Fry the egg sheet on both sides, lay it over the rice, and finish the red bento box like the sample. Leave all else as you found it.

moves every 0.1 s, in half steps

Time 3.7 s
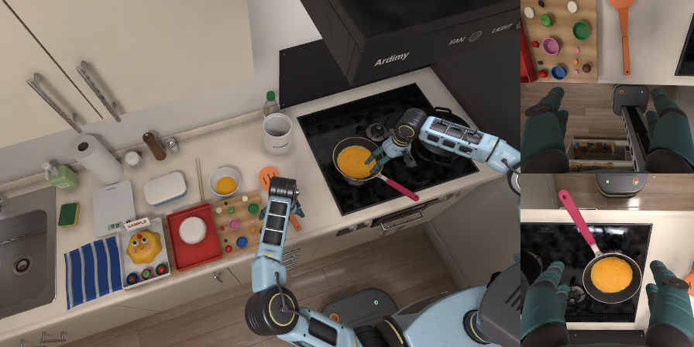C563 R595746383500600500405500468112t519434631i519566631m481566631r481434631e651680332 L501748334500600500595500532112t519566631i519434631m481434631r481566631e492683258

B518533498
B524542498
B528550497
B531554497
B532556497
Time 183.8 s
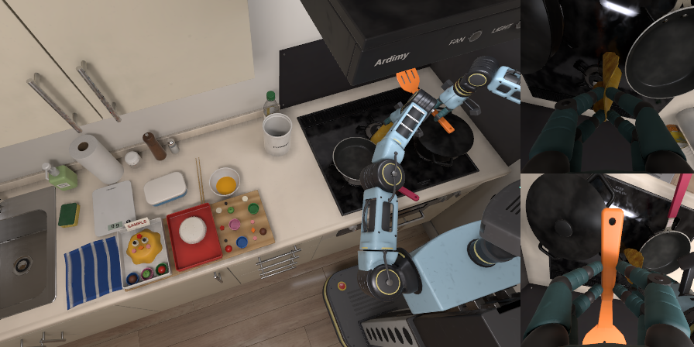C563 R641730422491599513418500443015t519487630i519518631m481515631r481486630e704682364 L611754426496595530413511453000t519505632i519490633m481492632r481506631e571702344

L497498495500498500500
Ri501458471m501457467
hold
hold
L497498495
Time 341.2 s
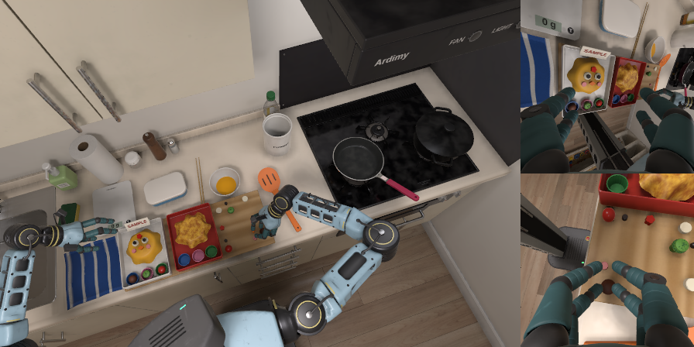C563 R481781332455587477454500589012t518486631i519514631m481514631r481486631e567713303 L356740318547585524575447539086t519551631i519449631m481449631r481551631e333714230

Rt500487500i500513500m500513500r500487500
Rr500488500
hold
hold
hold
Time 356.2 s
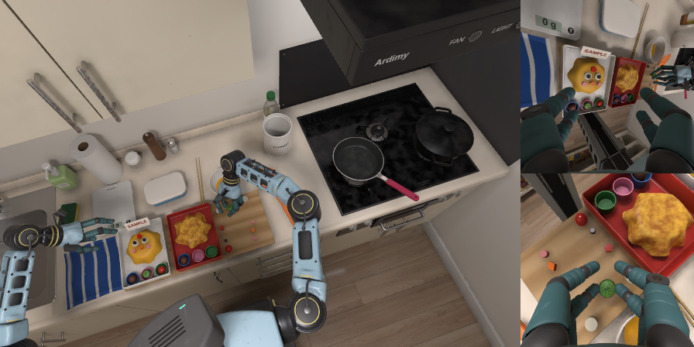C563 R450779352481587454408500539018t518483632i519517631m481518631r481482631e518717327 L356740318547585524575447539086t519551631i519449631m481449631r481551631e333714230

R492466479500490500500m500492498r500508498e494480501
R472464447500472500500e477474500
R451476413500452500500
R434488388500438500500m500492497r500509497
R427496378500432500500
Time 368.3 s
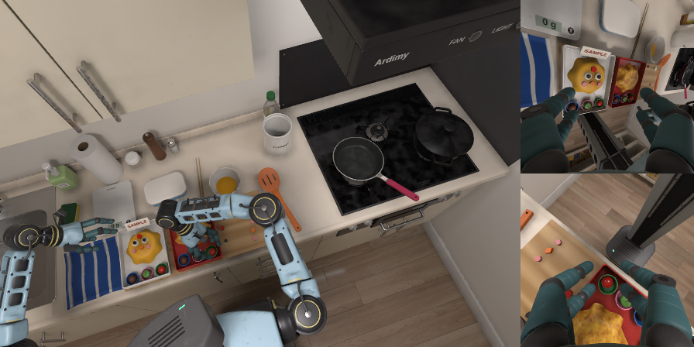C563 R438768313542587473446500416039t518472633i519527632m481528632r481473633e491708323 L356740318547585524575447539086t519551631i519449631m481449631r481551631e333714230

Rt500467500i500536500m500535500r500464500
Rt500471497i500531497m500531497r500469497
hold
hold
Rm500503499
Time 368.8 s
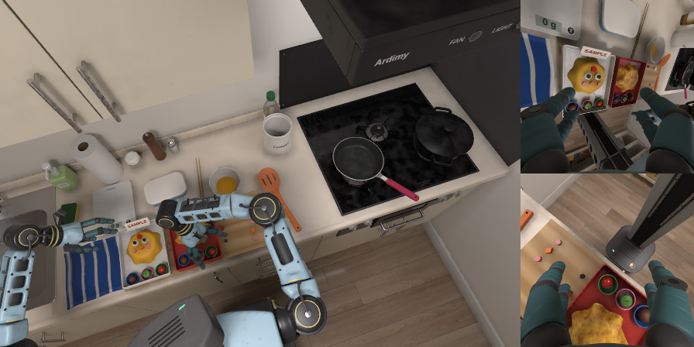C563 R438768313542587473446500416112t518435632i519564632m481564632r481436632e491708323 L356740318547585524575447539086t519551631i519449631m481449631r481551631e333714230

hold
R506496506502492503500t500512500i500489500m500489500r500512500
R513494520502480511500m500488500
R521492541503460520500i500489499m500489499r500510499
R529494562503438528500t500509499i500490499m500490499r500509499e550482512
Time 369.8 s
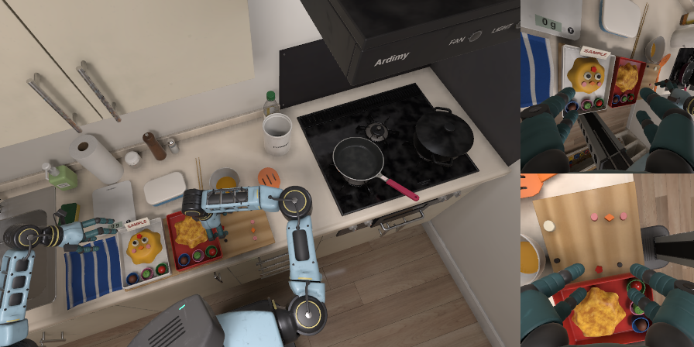C563 R447770336519598501518497402049t520468617i519533618m481533618r481466619e511706327 L356740318547585524575447539086t519551631i519449631m481449631r481551631e333714230

R517570536503462517500t499510489i500490489m500490489r500511488
R509580515t499508494i500492493m500491493r500508492
R505586504t500501500i500498499m500498499r500502499
R502580499t500502499i500495498m500496498r500505498
R503568498501500502500t500502499i500497499m500498499r500503499
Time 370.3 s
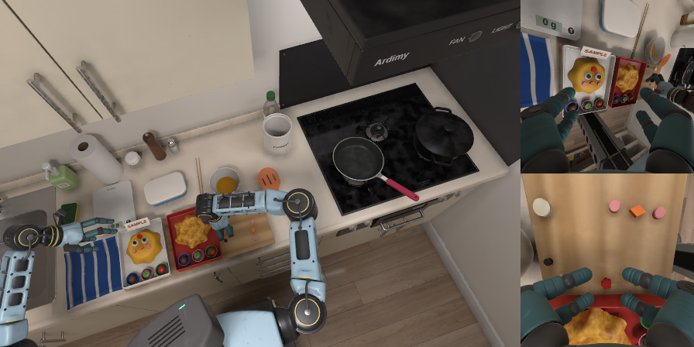C563 R448787339514599503530499404032t518476610i519524610m481524610r481476610e515714327 L356740318547585524575447539086t519551631i519449631m481449631r481551631e333714230

R503546498t500501498i500498498r500502498
R503524498t500501499i500498499r500502499
Ri500499500m500499500r500501500
hold
hold
hold
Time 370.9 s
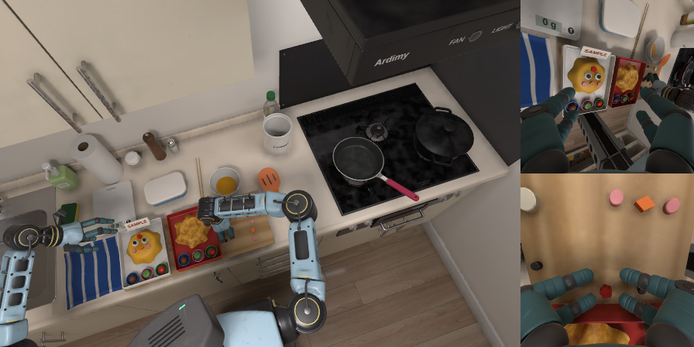C563 R448792339513599504530500405028t518477609i519522609m481522609r481478609e514717327 L356740318547585524575447539086t519551631i519449631m481449631r481551631e333714230

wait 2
R503508501
R503516501
R503524501
R503522501
R503516501
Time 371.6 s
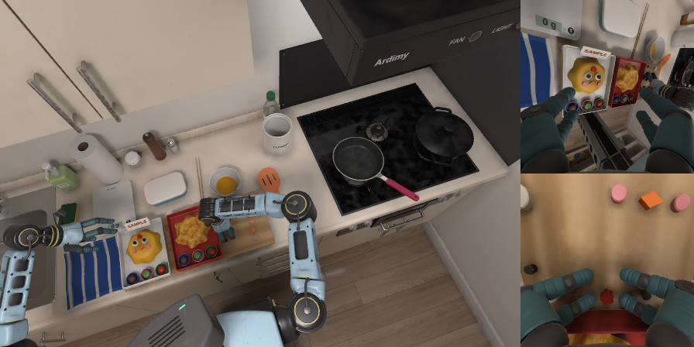C563 R448795339513599504530500405028t518477609i519522609m481522609r481478609e514718327 L356740318547585524575447539086t519551631i519449631m481449631r481551631e333714230

R503508498
Rr500499500
hold
hold
Rt500505500i500495500m500496501r500504501
hold
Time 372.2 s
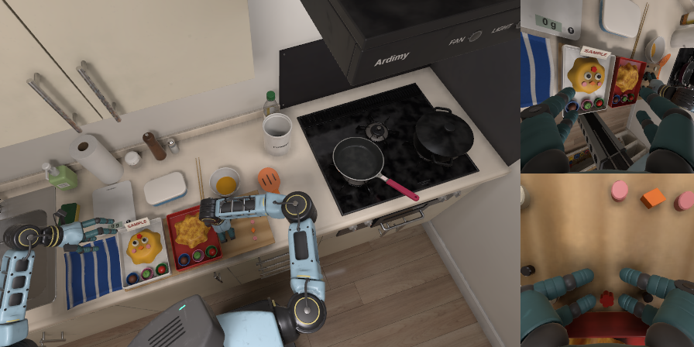C563 R448796339513599504530500405026t518479609i519521609m481521608r481479608e514719327 L356740318547585524575447539086t519551631i519449631m481449631r481551631e333714230

Rt500505500i500495500m500496501r500504501
Rt500505500i500495500m500496501r500504501
Rt500505500i500495500m500496501r500504501
Rt500505500i500495500m500496501r500504501
Rt500505500i500495500m500501501r500499501
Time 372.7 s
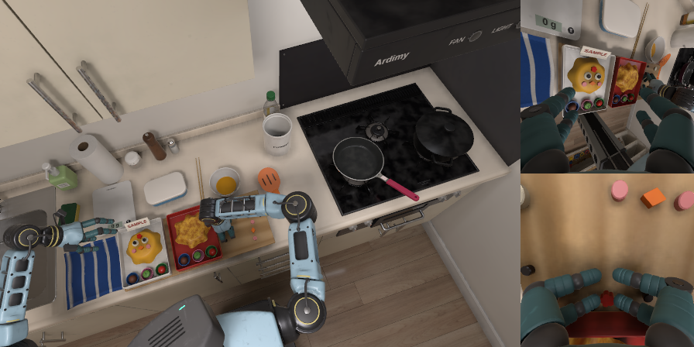C563 R448796339513599504530500405010t518487609i519513609m481515609r481484609e514719327 L356740318547585524575447539086t519551631i519449631m481449631r481551631e333714230

Rt500505500i500495500
Rt500505500i500495500
Rt500505500i500495500
Rt501500500i500499500m500500501r500500501
Rt500500499i500498498m500497499r500503499
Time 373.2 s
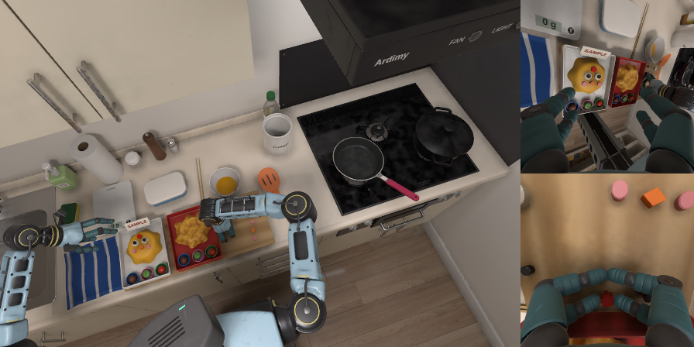C563 R448796339513599504530500405000t518493609i519507610m481515608r481484608e514719327 L356740318547585524575447539086t519551631i519449631m481449631r481551631e333714230

Ri500499498m500498500r500502500
Rt500502498i500497497m500496498r500504498
Rt500503498i500495496m500494497r500506497
Rt500501499i500498498m500496499r500504499
Rt500499500i500501500m500499500r500501500
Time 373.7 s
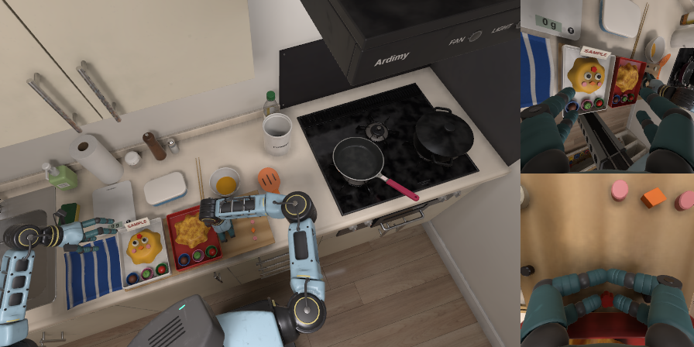C563 R448796339513599504530500405000t518493608i519506608m481514608r481485608e514719327 L356740318547585524575447539086t519551631i519449631m481449631r481551631e333714230

Ri500501500
hold
Rt500501500i500498499m500498500r500502500
Rt500503499i500496497m500496498r500505498
Rt500503498i500495496m500495497
Rt500501500i500498499m500497499r500503499
Rt500499500i500500501m500499500r500501500
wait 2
Rt500501500i500499499m500498500r500502500
Rt500503498i500497497m500495498r500504498
Ri500496496r500505497
Rt500501499i500498498m500497499r500503499
Rt500499500i500501500m500499500r500501500
Rt500499501
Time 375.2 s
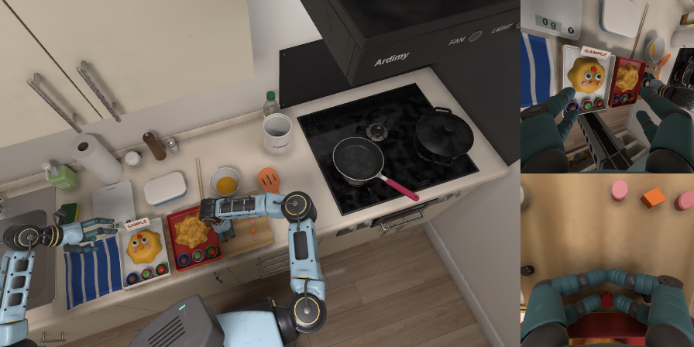C563 R448796339513599504530500405000t518492608i519507607m481514608r481485608e514719327 L356740318547585524575447539086t519551631i519449631m481449631r481551631e333714230

hold
Rt500501500i500498500m500498500r500502500
Rt500503498i500496498m500496498r500505498
Ri500495497m500495497
Rt500501499i500498499m500497499r500503499
Rt500499500i500501500m500499500r500501500
hold
hold
Rt500501500i500499500m500498500r500502500
Rt500503499i500496498m500496498r500505498
Rt500503498i500496497m500495497
Rt500501500i500498499m500497499r500503499
Rt500499500i500501500m500499500r500501500
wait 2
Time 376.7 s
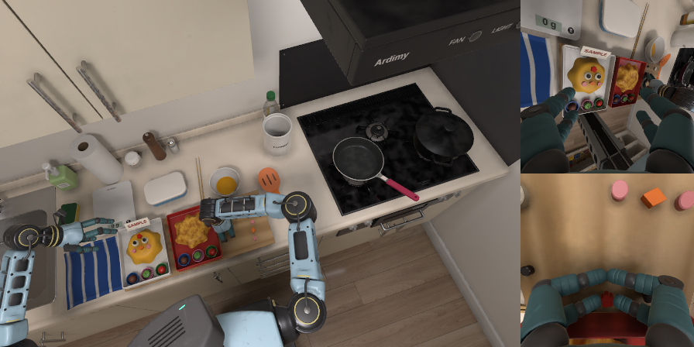C563 R448796339513599504530500405000t518493607i519506607m481514608r481485607e514719327 L356740318547585524575447539086t519551631i519449631m481449631r481551631e333714230

Rt500501499i500499499m500498499r500502499
Rt500503499i500496498m500495498r500504498
Rt500503498i500495497r500505497
Rt500501500i500498499m500497499r500503499
Rt500499500i500501500m500499500r500501500
R503498498
R503492498
R503478498t500501500i500499500m500498500r500502500e498482501
R502460499t500503499i500496498m500495498r500505498
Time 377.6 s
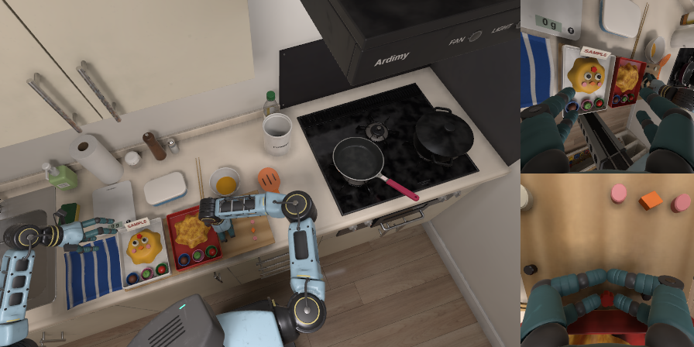C563 R448794339513599504530500405000t518492608i519507607m481515608r481484608e514718327 L356740318547585524575447539086t519551631i519449631m481449631r481551631e333714230

R502456499m500494497r500506497
Rt500501499i500498499m500497498r500504498
Rt500499500i500501500m500499499r500501499
hold
hold
R503498498t500501500i500499500m500498499r500503499
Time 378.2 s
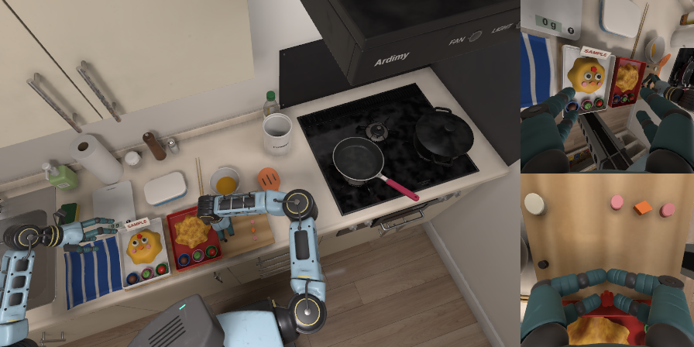C563 R448790340513599504530500405000t518492608i519507607m481515608r481484608e515715328 L356740318547585524575447539086t519551631i519449631m481449631r481551631e333714230

Rt500503499i500496498m500495497r500505497
Rt500503498i500495497m500494496r500506496
hold
R502498499t500499501i500501501m500499500r500501500
R500482500t500499501
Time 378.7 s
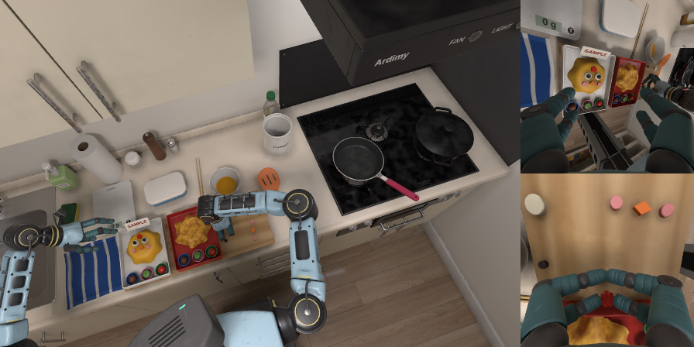C563 R448789339513599504530500405000t518493608i519506608m481515608r481485608e515715328 L356740318547585524575447539086t519551631i519449631m481449631r481551631e333714230

R493462500
R456458506t500501499i500499499m500498498r500502498
R416466512t500502498i500496497m500495497r500505497
R382480518t500503497m500494496r500506496
R369492519t500502499i500497498m500496498r500504498
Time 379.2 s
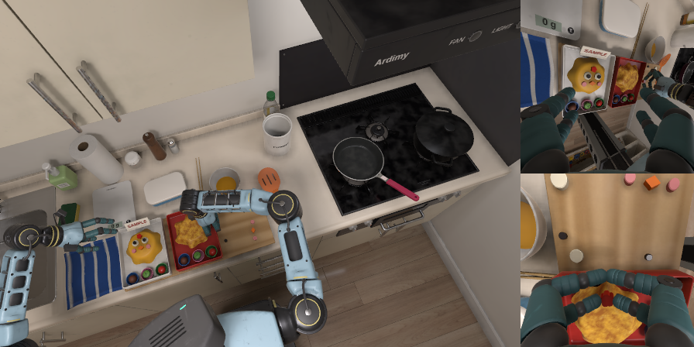C563 R434783342514599503530499404000t518493607i519506607m481514608r481485608e503714327 L356740318547585524575447539086t519551631i519449631m481449631r481551631e333714230

R383506516t500500501i500501501m500499500r500501500e370514465
R409514512e394518462
R446518507r500501499
R476516503t500501499i500499499m500498498r500502498
R494512501t500502498i500496497m500496497r500505497
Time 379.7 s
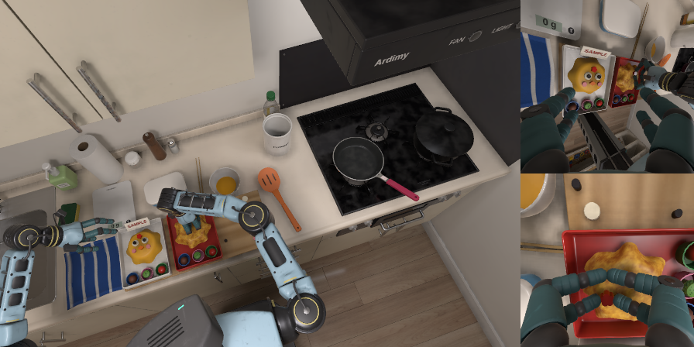C563 R418785344514599503530499404000t518493608i519507608m481515608r481484609e483717320 L356740318547585524575447539086t519551631i519449631m481449631r481551631e333714230

Rt500503497i500495496m500495496r500506496
Rt500501499i500497498m500496498r500504498
Rt500499501i500501501m500499500r500501500
hold
Rr500501499
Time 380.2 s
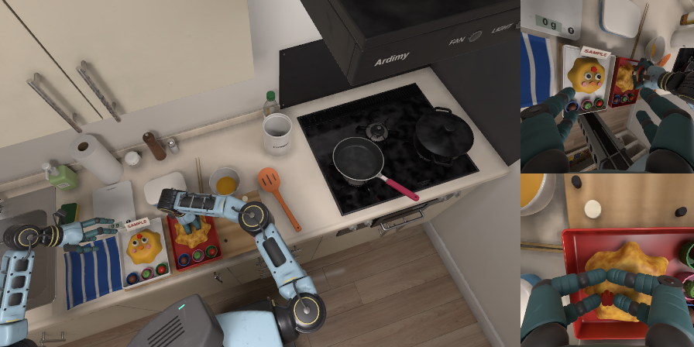C563 R418786344513599504530500405000t518492608i519507608m481515609r481484609e483718320 L356740318547585524575447539086t519551631i519449631m481449631r481551631e333714230

Rm500499499
Rt500497500i500503500m500501499r500500499
Rt500490501i500511501m500506500r500495500
Rt500485501i500516501m500509501r500492501
Rt500487501i500514501
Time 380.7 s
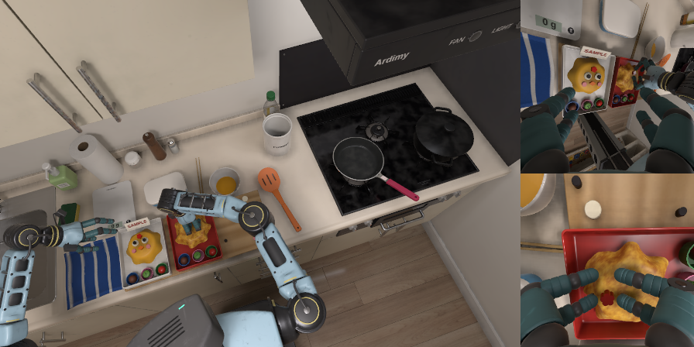C563 R418786345513599504530500405022t518480610i519518609m481521609r481479609e483717320 L356740318547585524575447539086t519551631i519449631m481449631r481551631e333714230

Rt500493500i500509500r500495500
hold
hold
R503498498
R503488498
R507478500502500499500
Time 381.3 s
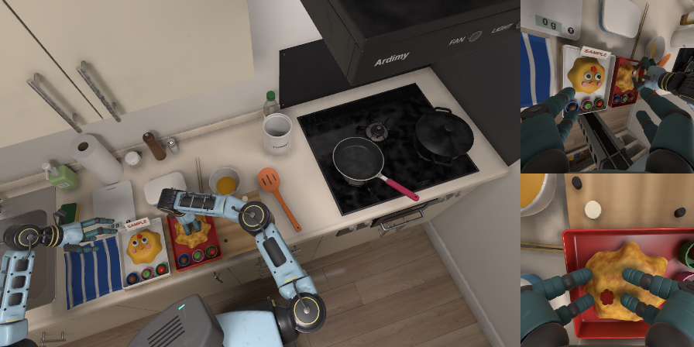C563 R418785344513599504530500405032t518476610i519524609m481524609r481476609e483717320 L356740318547585524575447539086t519551631i519449631m481449631r481551631e333714230

R536476513504500491500
R571480532506500482500
R604488547508500474500
R617496553508500471500e545484517 Le500500504
R609514548508500474500e537492515
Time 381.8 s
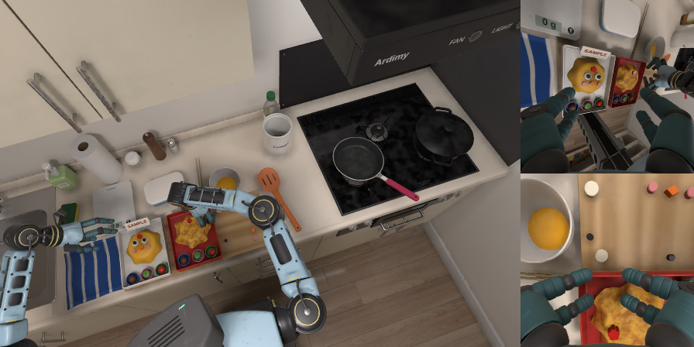C563 R435782353527596509530500405032t518476610i519524609m481524609r481476609e490714323 L356740318547585524575447539086t519551631i519449631m481449631r481551631e333714230

R592532542507500477500
R561546526504500483500
R531548512
R511534503
R503516498
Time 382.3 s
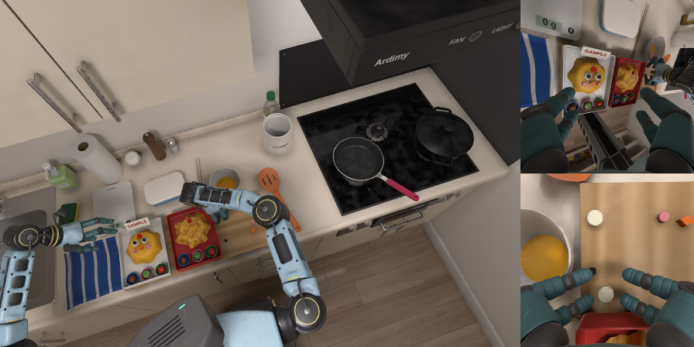C563 R445791357536593511530499405032t518476609i519524609m481524609r481476609e494717325 L356740318547585524575447539086t519551631i519449631m481449631r481551631e333714230

hold
hold
hold
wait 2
R503506501
R504514502
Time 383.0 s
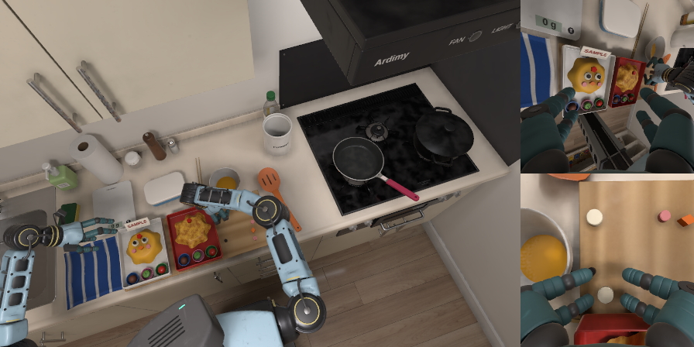C563 R445791357536593511530500405032t518476609i519524609m481524609r481476609e494717324 L356740318547585524575447539086t519551631i519449631m481449631r481551631e333714230

R504520502
R503522501
R502516499
hold
Rr500500501
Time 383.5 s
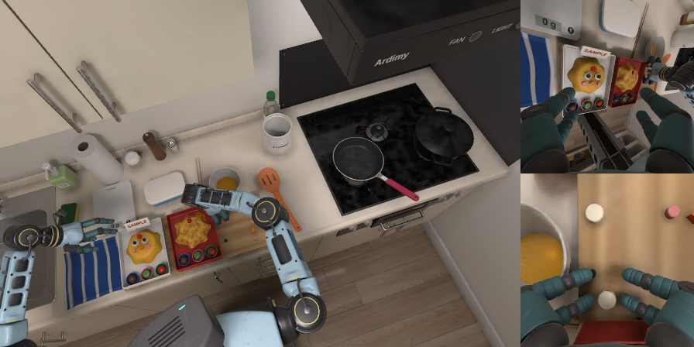C563 R445794358536593511530500405032t518476610i519524609m481524609r481476608e493719324 L356740317547585524575447539086t519551631i519449631m481449631r481551631e332714230

Rm500501501
hold
Rt500505500i500495500m500495501r500505501
hold
R503504498502500499500t500505500i500495500
Rt500505500i500495500m500496501r500504501
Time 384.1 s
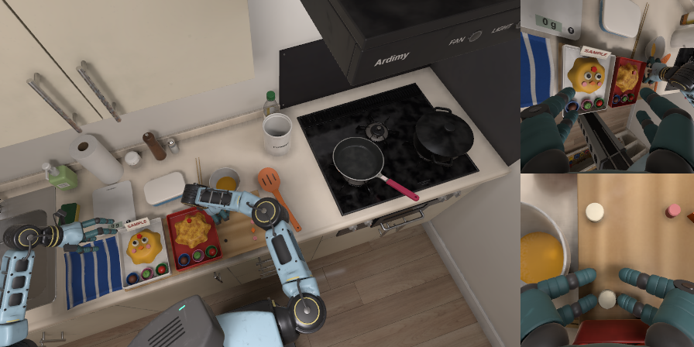C563 R445794358535593511530500405023t518481609i519520609m481520608r481480608e493719324 L356740318547585524575447539086t519551631i519449631m481449631r481551631e333714230

Ri500495500m500496501r500504501
Rt500501499i500499499m500500501r500500501
Rt500501498i500498498m500498499r500502499
Rt500502498i500498498m500497498r500503498
hold
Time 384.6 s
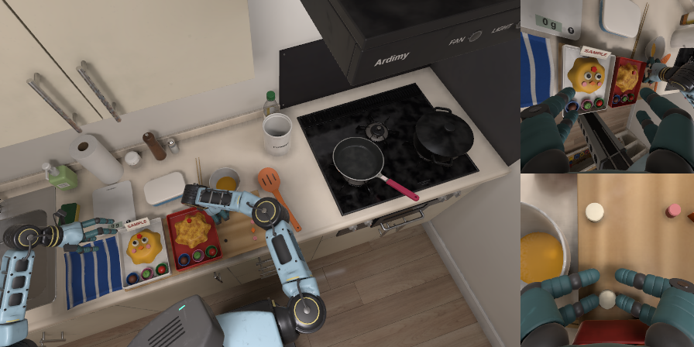C563 R445795358535593511530500405015t518485608i519516608m481517608r481482608e493719324 L356740318547585524575447539086t519551631i519449631m481449631r481551631e333714230

Ri500497499m500497499r500504499
Rt500501500m500497499r500503499
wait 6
R503496498
R503488498
R503470498
R503456498
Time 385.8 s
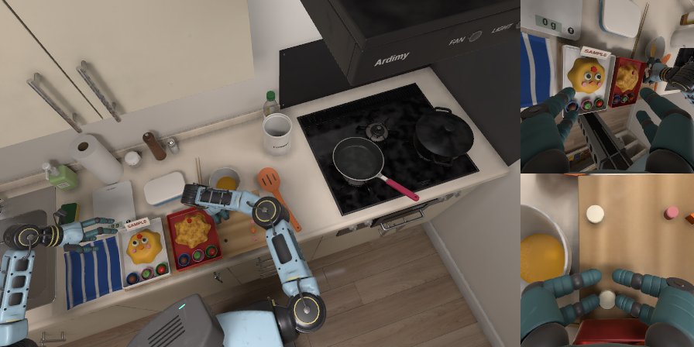C563 R445793358536593511530500405010t518486607i519513607m481517608r481483608e494719324 L356740318547585524575447539086t519551631i519449631m481449631r481551631e333714230

R503462498
R503476498
hold
R502498499t500501500i500499500m500496499r500504499
Rt500502499i500498499m500497499r500503499
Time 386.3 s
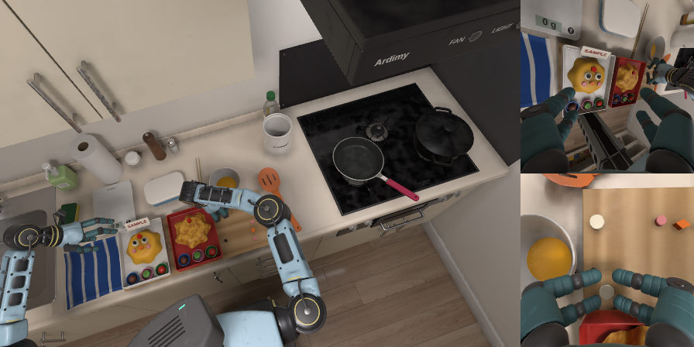C563 R445788358536593511530500405010t518486607i519513607m481515607r481485607e494716325 L356740318547585524575447539086t519551631i519449631m481449631r481551631e333714230

Rt500498501i500502502m500500502r500500502
Rt500498502
Rm500502502
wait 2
Rt500495500i500505500m500505500r500495500
Rt500490500i500510500m500510500r500490500
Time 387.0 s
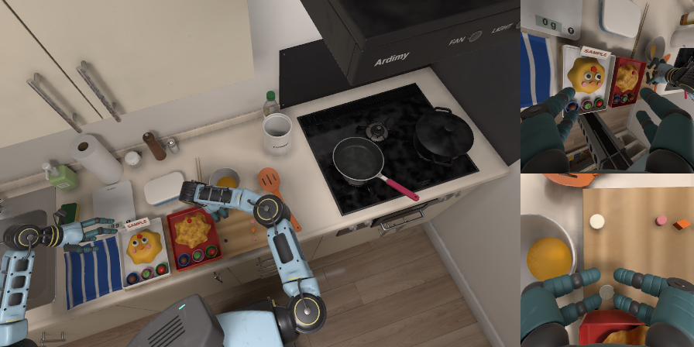C563 R445788358536593511530500405015t518484609i519516609m481516609r481484609e494716325 L356740318547585524575447539086t519551631i519449631m481449631r481551631e333714230

hold
Rt500495500
Ri500502500m500502500r500498500
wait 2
R503504498
R503508498
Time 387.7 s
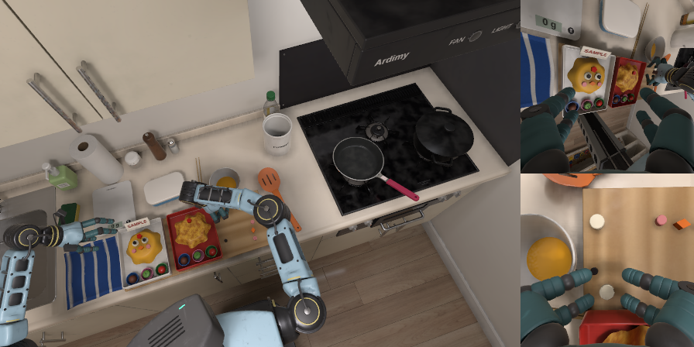C563 R445788358536593511530500405032t518476609i519524609m481524609r481476609e494716325 L356740318547585524575447539086t519551631i519449631m481449631r481551631e333714230

R504516500
R504520500
R504524500
R504522500
R504520500e489506497
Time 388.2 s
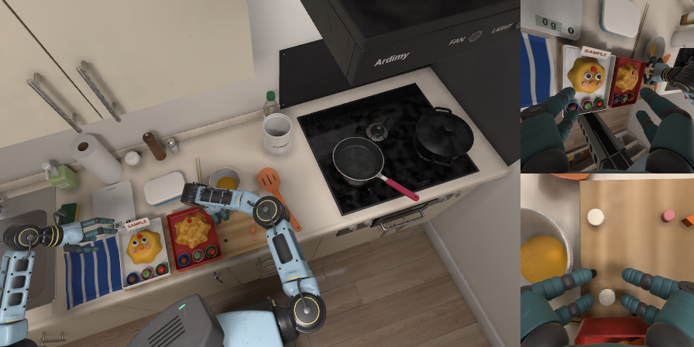C563 R445793358536593511530500405032t518476609i519524609m481524609r481476609e494719324 L356740318547585524575447539086t519551631i519449631m481449631r481551631e333714230

R503516498
R502510499
Rm500500501
hold
Rr500499501
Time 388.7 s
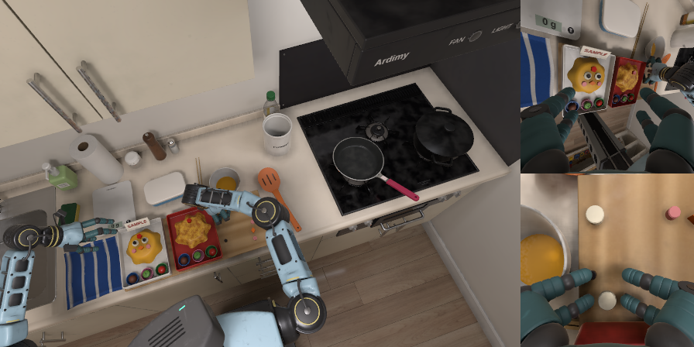C563 R445794358536593511530500405032t518476609i519524609m481524608r481476609e493719324 L356740317547585524575447539086t519551631i519449631m481449631r481551631e333714230

hold
Rt500505500i500495500m500495501r500505501
hold
Rt500505500
Rt500505500i500495501m500496501r500505501
Rt500505500m500496501r500504501
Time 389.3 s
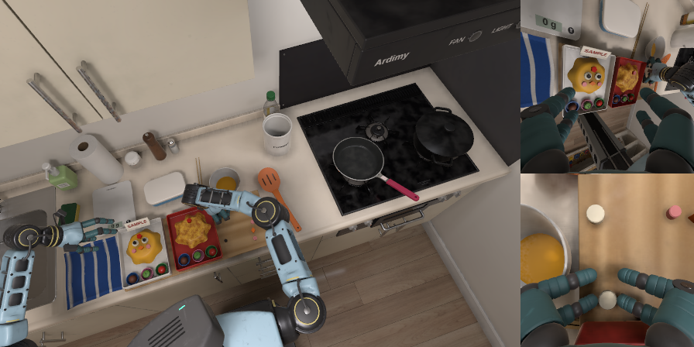C563 R445794358535593511530500405021t518482609i519519609m481519608r481481609e493719324 L356740318547585524575447539086t519551631i519449631m481449631r481551631e333714230

Rt500505500i500495500m500496501r500504501
Rt500505500i500495500m500501501r500499501
Rt500505500i500495500r500499500
Rt500505500i500495500
Rt500505500i500495500
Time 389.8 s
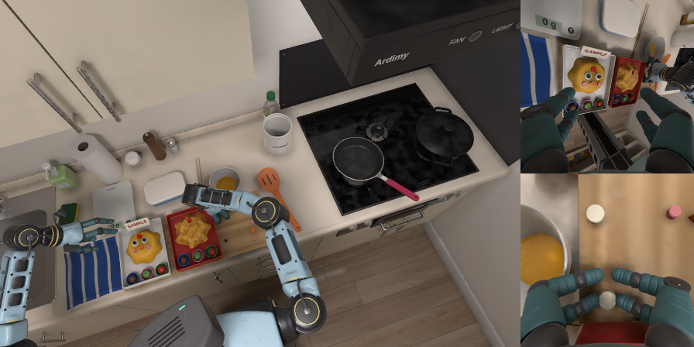C563 R445794358535593511530500405006t518490609i519512609m481518608r481482608e493719324 L356740318547585524575447539086t519551631i519449631m481449631r481551631e333714230

Rt500505500i500495500m500501501
Rt500505500i500495500
Rt500500499i500499499m500500501r500500501
Rt500500499i500499498m500498500r500502500
hold
Rt500502498i500497497m500496498r500504498
R503502498i500497498m500497499r500504499
R503498498t500501499i500498499r500502499
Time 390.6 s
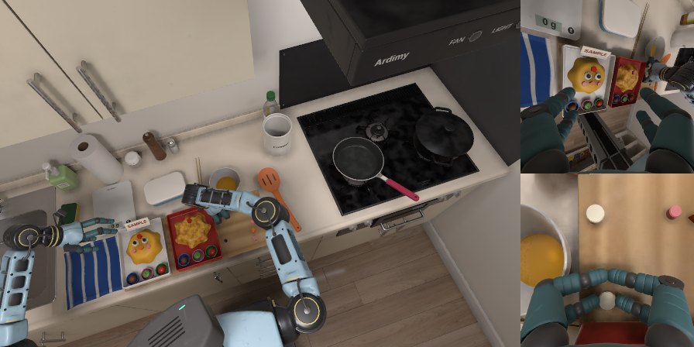C563 R445795358536593511530500405000t518494608i519507608m481517608r481483608e493719324 L356740318547585524575447539086t519551631i519449631m481449631r481551631e333714230

R503488498i500499500m500498500r500502500
R503472498
R502454496
R502460496t500501500
R503476498i500498499
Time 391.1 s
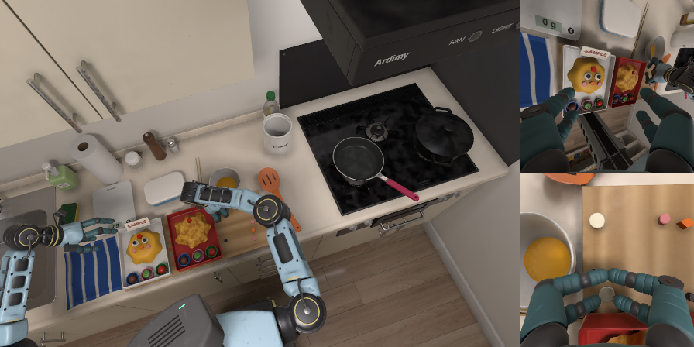C563 R445789358536593511530500405000t518494608i519507608m481516608r481484608e494716325 L356740318547585524575447539086t519551631i519449631m481449631r481551631e333714230

Rt500502501i500497501m500496501r500504501
hold
Ri500497500m500496501r500504501
Rt500494499i500506499m500500501r500500501
Rt500485499i500517499m500512501r500488501
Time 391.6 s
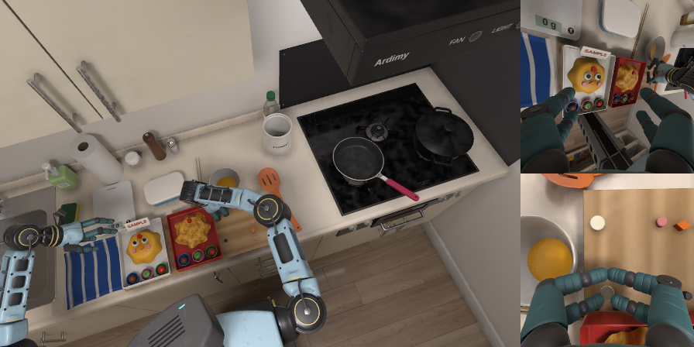C563 R445788358536593511530500405000t519494610i519507610m481512609r481488609e495716325 L356740318547585524575447539086t519551631i519449631m481449631r481551631e333714230

Rt500487499r500488500
Rt500488500m500510500
hold
Rr500498500
hold
